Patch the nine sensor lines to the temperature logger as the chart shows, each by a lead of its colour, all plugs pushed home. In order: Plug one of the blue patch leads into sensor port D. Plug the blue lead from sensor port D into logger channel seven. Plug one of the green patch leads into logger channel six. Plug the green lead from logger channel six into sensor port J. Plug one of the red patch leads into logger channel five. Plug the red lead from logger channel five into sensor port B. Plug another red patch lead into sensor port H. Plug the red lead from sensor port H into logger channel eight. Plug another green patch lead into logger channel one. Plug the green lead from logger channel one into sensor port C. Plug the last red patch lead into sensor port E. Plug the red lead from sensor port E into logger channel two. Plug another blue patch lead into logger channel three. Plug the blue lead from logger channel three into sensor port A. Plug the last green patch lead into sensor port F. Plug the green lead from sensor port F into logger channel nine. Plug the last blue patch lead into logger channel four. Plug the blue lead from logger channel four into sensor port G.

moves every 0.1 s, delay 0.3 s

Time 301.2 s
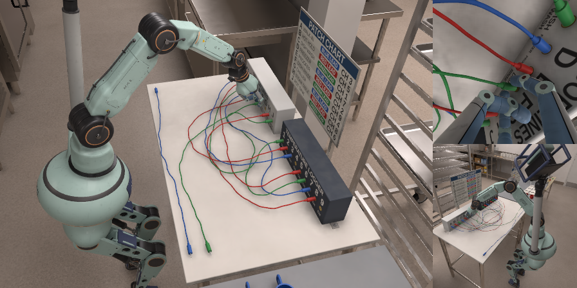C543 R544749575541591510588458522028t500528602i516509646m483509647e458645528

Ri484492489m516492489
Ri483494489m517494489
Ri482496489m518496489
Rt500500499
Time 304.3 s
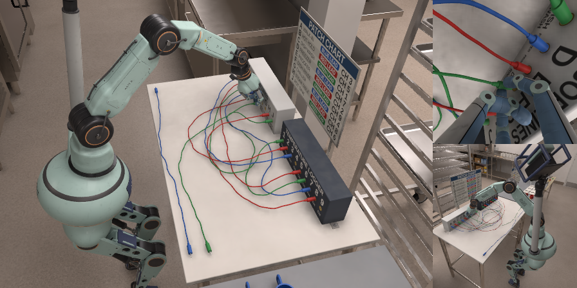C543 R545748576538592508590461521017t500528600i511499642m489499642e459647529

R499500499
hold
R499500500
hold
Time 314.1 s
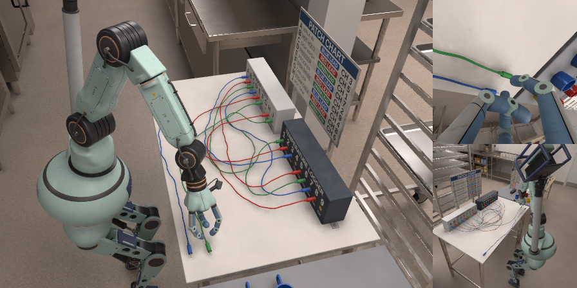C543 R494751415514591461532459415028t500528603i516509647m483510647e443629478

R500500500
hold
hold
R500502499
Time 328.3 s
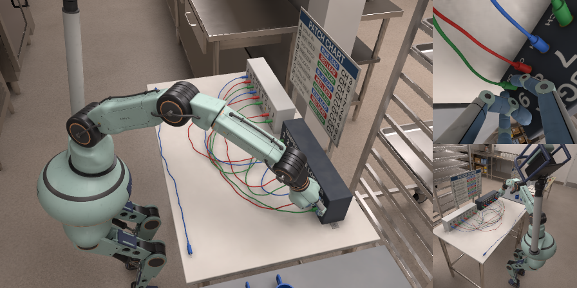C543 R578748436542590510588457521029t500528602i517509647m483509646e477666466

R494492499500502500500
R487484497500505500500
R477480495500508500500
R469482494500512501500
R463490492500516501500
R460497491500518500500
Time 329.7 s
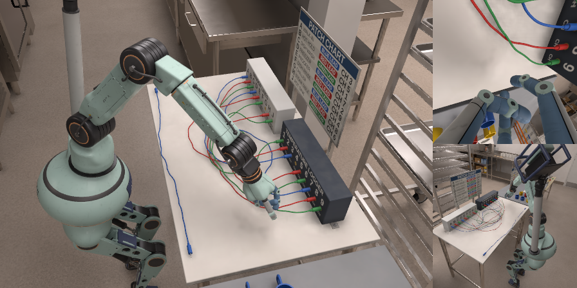C543 R539741427541590485585457469028t500528602i517509647m483509646e451635476

R459502491500519501500
R459501491500518501500
R459502490500518501500
R459502490500519501500
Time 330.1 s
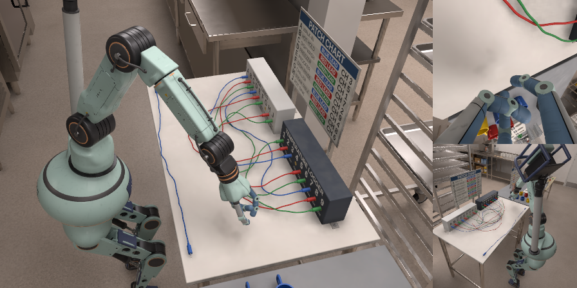C543 R521741423534590474572457446028t500528602i517509647m483509646e444629480

R459502490500520500500
R459502491500519500500
R459502490500519501500
R462504490500519501500
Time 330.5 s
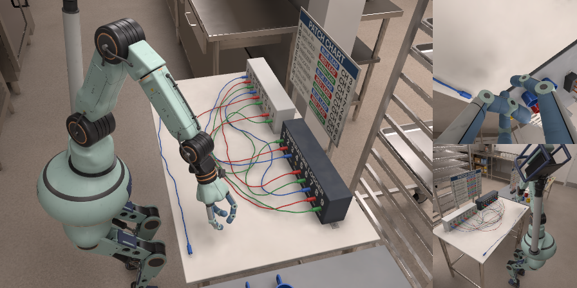C543 R502742419526590466554457428028t500528602i517509647m483509646e437625482

R471514489500517501500
R481523489500514501500
R491523491500510501500
R498518494500506500500
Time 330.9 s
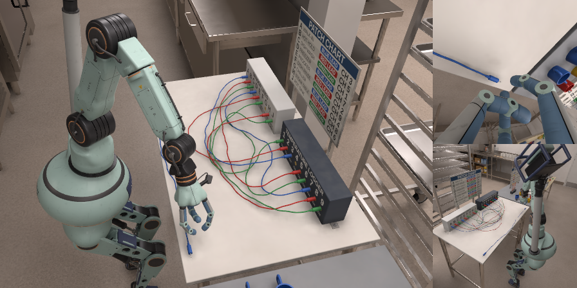C543 R485744415515590460532457415028t500528602i517509647m483509646e434624482

R500510497
hold
R500500500
hold
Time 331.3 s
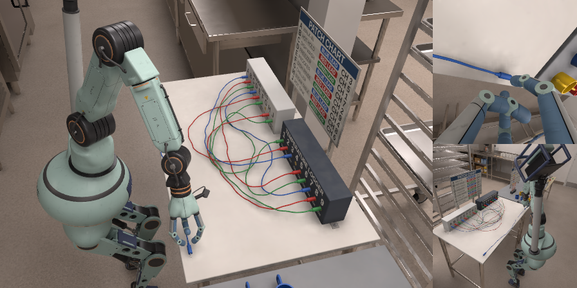C543 R481753412510591459521458412028t500528602i517509647m483509646e439628477

hold
R500503500
R500505500
R501505500
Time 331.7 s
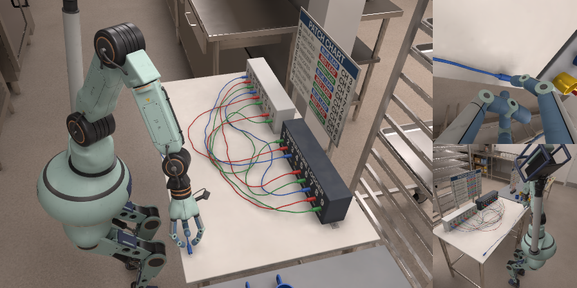C543 R481753411510591459521458412028t500528602i517509647m483509646e440628477

R501505500
R500506500
R500506501
R500505500
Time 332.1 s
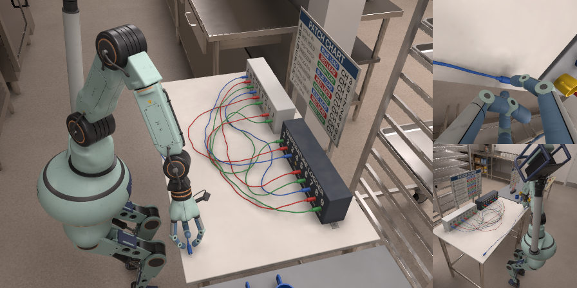C543 R481756411510591459521458412028t500528602i517509647m483509646e441629476

R500505500
R500505500
R500504500
R500502500
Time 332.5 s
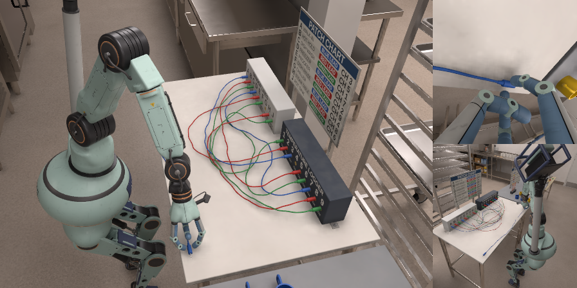C543 R481758412510591459521458412028t500528602i517509647m483509646e443630475

R500502500
R500502500
R500502500
R500500500
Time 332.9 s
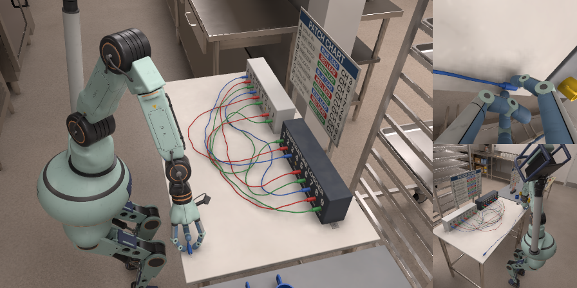C543 R481759412510591459521458412028t500528602i517509647m483509646e443630474

Rm501500500
hold
hold
hold
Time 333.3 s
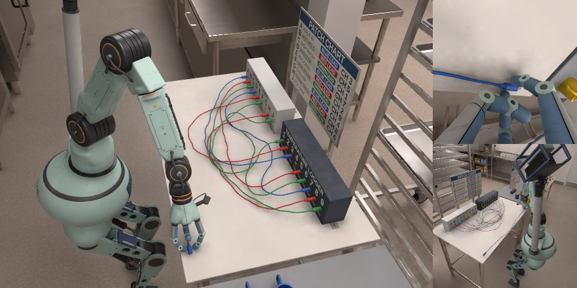C543 R481759412510591459521458412028t500528602i516510647m483509646e443630474

hold
hold
R500499500
hold
Rm499500500
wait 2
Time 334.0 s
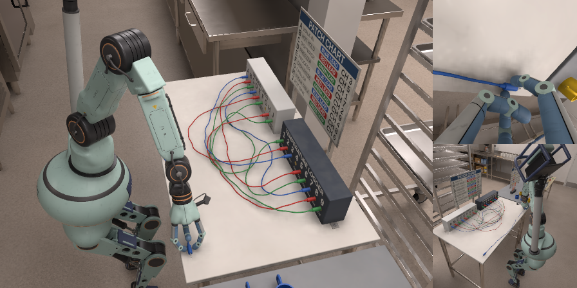C543 R481759412510591459521458412028t500528602i516510647m484509646e443630474

Ri486492494m514492494
Ri484491491m516491491
Ri484491490m516491491
Ri484492489m516493489
Ri483495489m517495490
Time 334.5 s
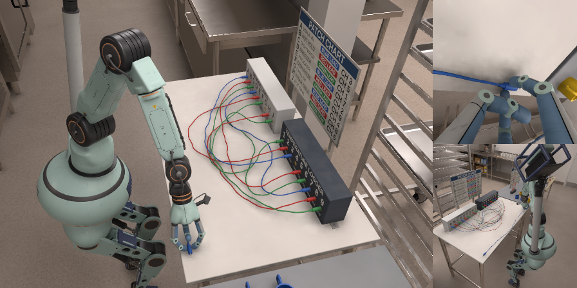C543 R481759412510591459521458412019t500528602i511505644m489505644e443630474

Ri482497490
Rm517497491
Rt500500498
hold
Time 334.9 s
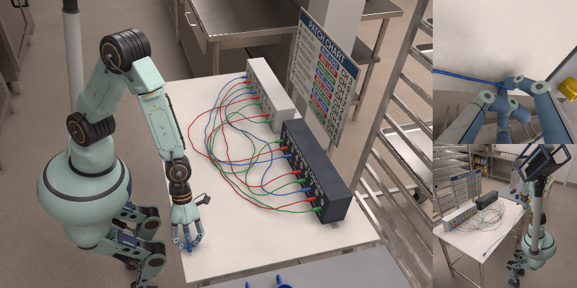C543 R481759412510591459521458412017t500528602i511501642m489501643e443630474

hold
R500491500500497500500
R501481502500494500500
R508476509500490500500
R516478517500487500500
R524485525500483500500
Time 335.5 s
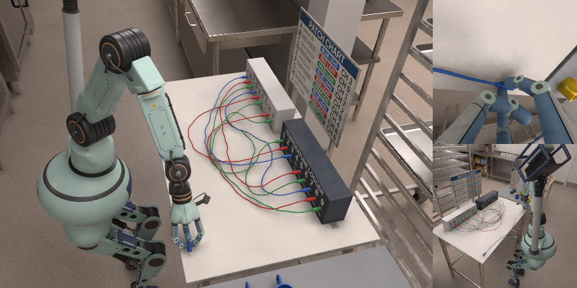C543 R481756412511591459523457413017t500528600i511501642m489501643e440628477

R529493530500481500500
R530497531500482500500
R531497533500481500500
R531496533501481500500
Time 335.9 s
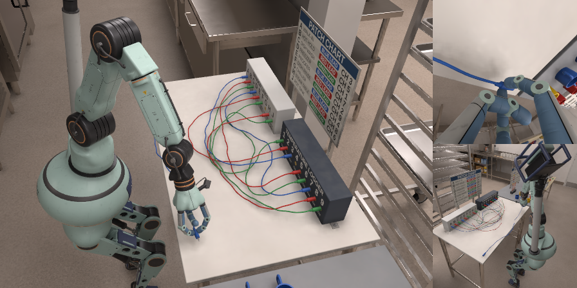C543 R489748420520590462542457420017t500528601i510501642m489501643e436625483

R531496533501481499500
R532496533500481499500
R532496533500481500500
R532496533501481500500
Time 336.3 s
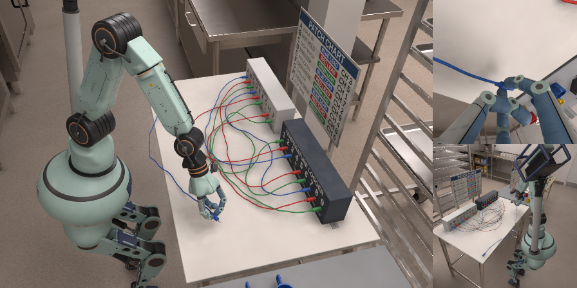C543 R503747434529591469563457435017t500528600i510501642m489501643e437625487

R531496532501481499500
R531496532500481499500
R532496532500481499500
R532496532501481500500
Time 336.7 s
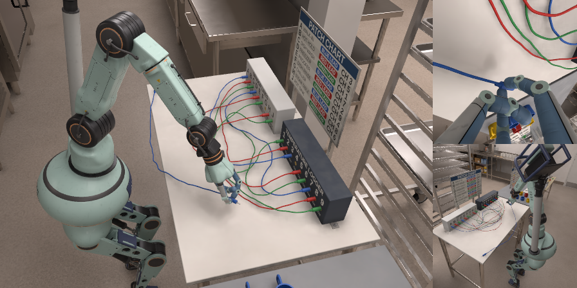C543 R518745449537590479579457456017t500528600i510501642m489501643e440626489

R531496532501481500500
R531496532501481499500
R532495532500481499500
R532496531500481500500
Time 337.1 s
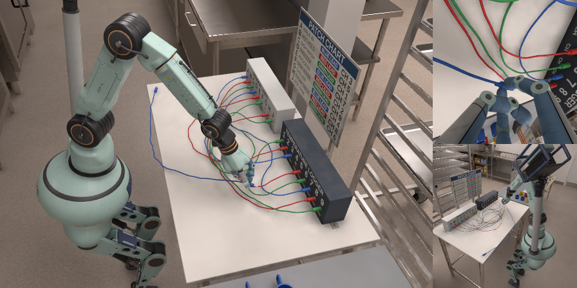C543 R532743463542590490588457480017t500528601i510501642m489501643e445629490

R532497531501481500500
R533504526501483499500
R532510519500487499500
R525512512500491499500
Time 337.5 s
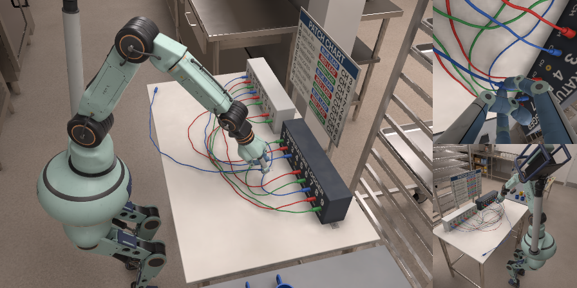C543 R546741477543590502590457506017t500528600i510501642m489500643e452633491

R516510506501494499500
R508506502
hold
hold
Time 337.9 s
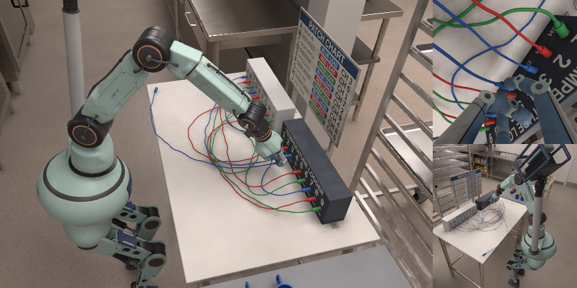C543 R558745485542590510587457522017t500528601i510501642m489500643e461640491

hold
R505502499500499500500
R510505499499497500500
R511505500499497500500
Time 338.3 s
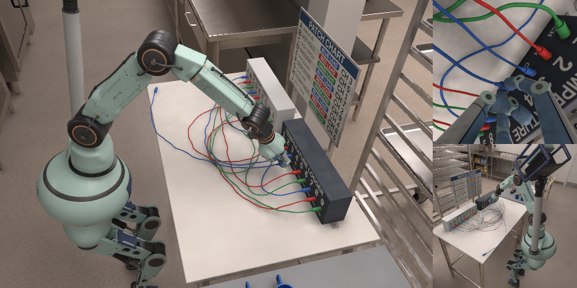C543 R559746485542590511587456523017t500528600i510501642m489500643e462641491

R509503502
R507501502
R506500501
R507499501
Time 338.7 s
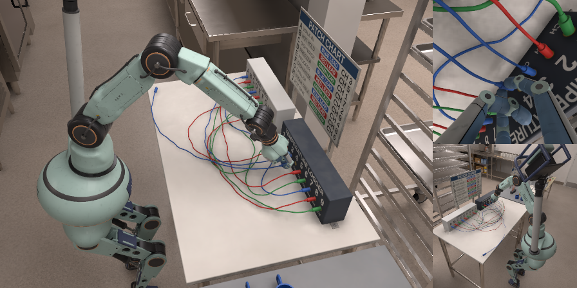C543 R563748485542590512586456526017t500528600i510501642m489500643e465644490

R506500501
R506500502
R506500502
R505500501
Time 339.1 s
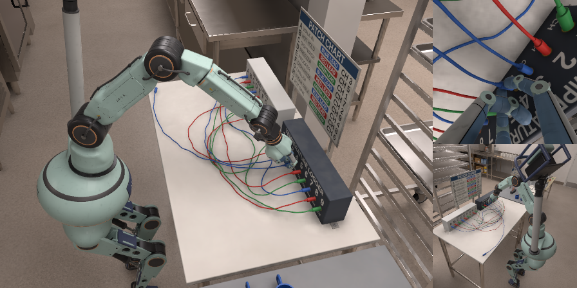C543 R566748486542590512586457526017t500528601i510500642m489499642e467646490

hold
R500500500
R499500499
R499501499
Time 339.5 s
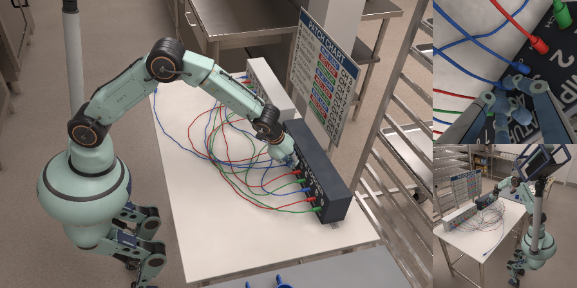C543 R567748486542590512586457526017t500528600i510499642m489497642e468646490

hold
hold
hold
Rt500500499i502503499m498503498
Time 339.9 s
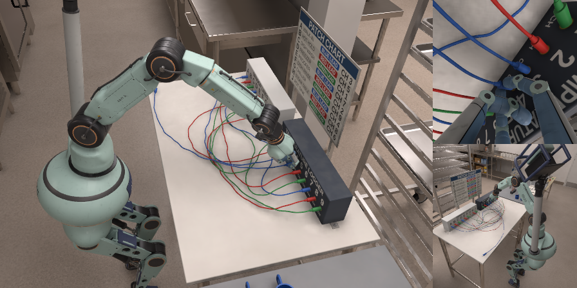C543 R567748486542590512586456526017t500528601i510500642m489498642e467646490

Ri508504499m492504499
Ri508504499m492504499
Rt500500501i508504499m492504499
Ri506506503m495506503
Rt500500502i501505504m500506504
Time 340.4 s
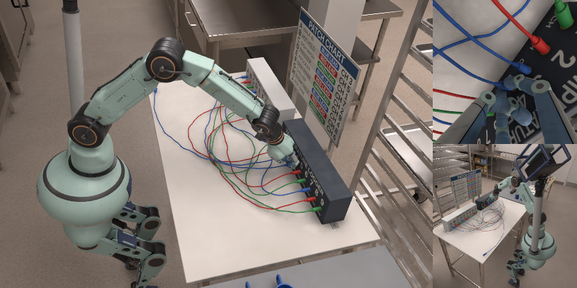C543 R567748486542590512586456526022t500528600i514502641m486501641e467646490

Rt500500502i497503503m504504503
Ri497502503m504502503
Rm502501502
Ri499501502
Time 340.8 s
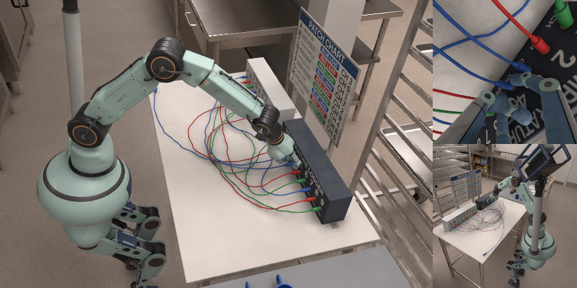C543 R567748486542590512586456526031t500528601i520508644m480508644e467646490

hold
hold
R494501499500501500500
R488501498500503501500
R488501497500503501500
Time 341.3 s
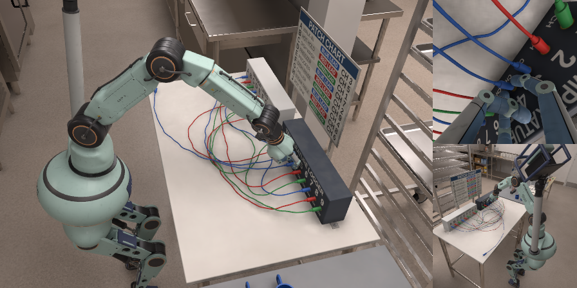C543 R567748486542590512586456526029t500528602i517510647m483509646e467646490

R491501498500503501500
R495501499
hold
hold
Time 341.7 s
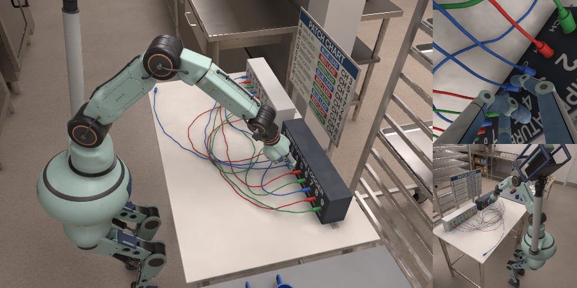C543 R563749485542590511587457523029t500528602i517510647m483509646e465644491

hold
Ri492495500m508496501
hold
Ri491495500m508496500
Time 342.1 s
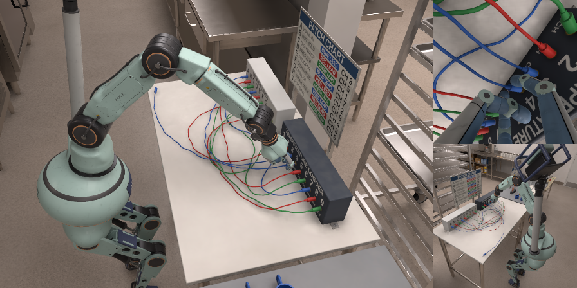C543 R562749485541591510588458522029t500528602i517510647m483509646e465643491

Rm506497499
Ri492497498m509496497
Ri490496497m511496497
Ri488496496m513496496
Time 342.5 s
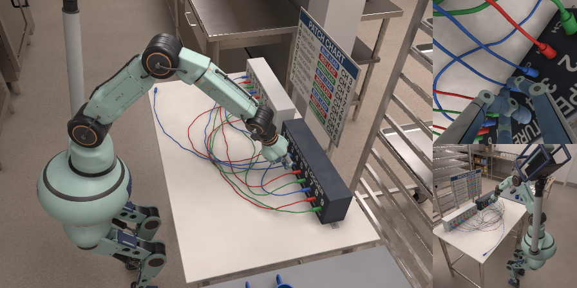C543 R562749485541591510588458522018t500528602i510505648m490505648e465643491

Ri487496494m515497494
Ri486497492m515498492
Ri487499493m514500492
hold
hold
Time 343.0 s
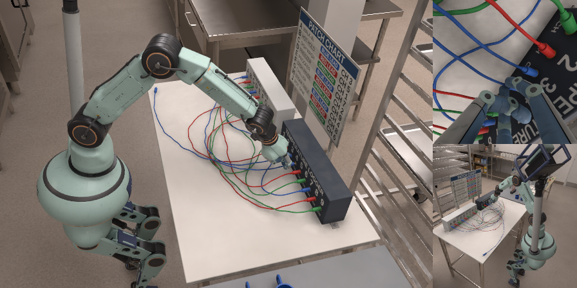C543 R562749485541590510588457522015t500528602i509504648m492503648e465643491

R501499500
R502498500
R504498501
R506498502
R508499502
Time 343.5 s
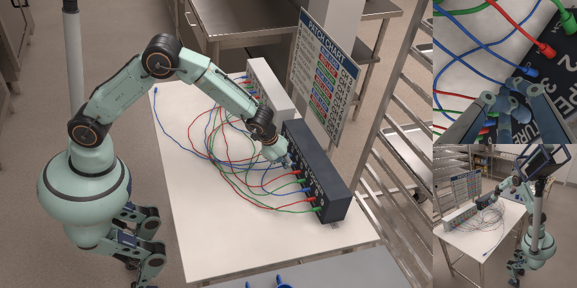C543 R562749485541591510588458522015t500528602i509504648m492503647e465643491

R509499502t500500499i498503499m501504500
R509499502t500500499i496507499m502509501
R508499502t500500501i494513500m503515502
R507500502t500500501i495514501m502516503
